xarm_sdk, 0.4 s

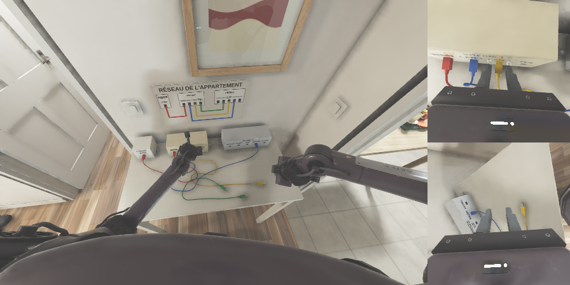R 454 -261 145, 48 -12 -87, -86 11 -49, 30. L 582 167 51, 54 12 -83, 21 -98 0, 30. Base. Head 5 52. Camera 131 5 739, 61 5 -79, 9 -100 0
right.set_servo_cartesian([454.2, -260.6, 144.9, -150.5, -2.8, -98.6])
right.set_gripper_position(230)
left.set_servo_cartesian([581.7, 166.9, 51.5, 180.0, -33.7, 12.2])
left.set_gripper_position(230)
base.move(0.0, 0.0, 0.0)
head.move(5.0, 52.0)

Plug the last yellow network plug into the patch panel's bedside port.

right.set_servo_cartesian([453.8, -260.5, 145.2, -150.4, -2.8, -98.7])
left.set_servo_cartesian([544.2, 177.3, 92.1, 180.1, -33.2, 12.2])
base.move(0.1, 0.0, 0.0)
head.move(4.9, 52.0)
